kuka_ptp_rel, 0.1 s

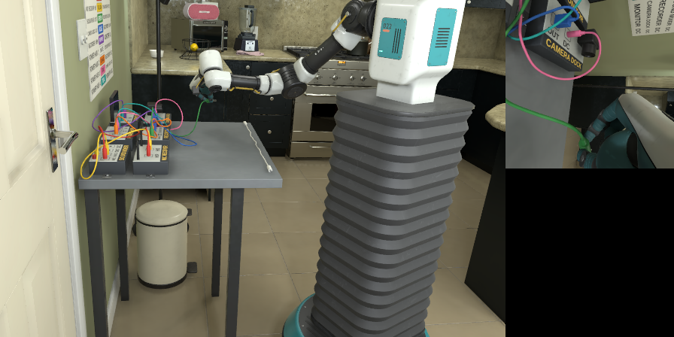R joints 11 43 85 -11 -107 37, 308 -624 981, -63 -24 -74, 39 -92 -2, 2, tips 14 35 124, 16 60 125, 7 45 63, -10 43 56, -22 42 51. Torso joints 415. Base. Camera 1157 870 1338, -55 -76 -34, -82 57 6

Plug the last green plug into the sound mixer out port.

PTP_REL {A1 4.40, A2 -1.13, A3 -1.48, A4 -0.61, A5 -0.03, A6 -1.68}
GRIP(0.0)
